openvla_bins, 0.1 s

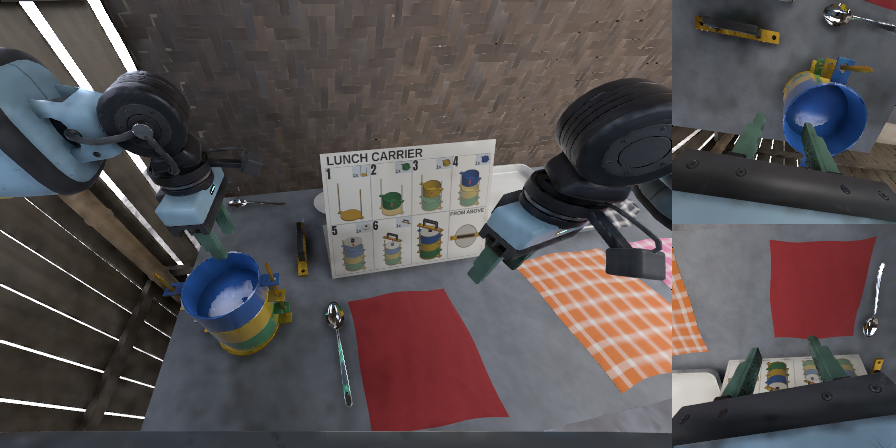R 244 66 343, 0 69 72, -94 25 -24, 61. L -196 27 390, 1 69 72, 10 72 -69, 48. Base. Head 0 46. Camera 1305, 0 -70 -72

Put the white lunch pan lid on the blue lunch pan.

128 128 128 128 128 128 140 124 114 126 127 123 123 126 128 128 128 128 128
